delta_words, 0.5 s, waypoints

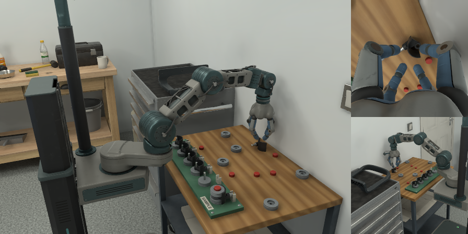R 367 631 1263, 0 100 0, 55 0 -84, 48, tips 0 -41 158, 43 0 158, 0 27 157, -22 0 158. Base. Camera 714, -1 39 92, 100 3 0

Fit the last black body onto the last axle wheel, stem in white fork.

R right 0 open 2t500506500i487500502m500508500r506500500 B500500500
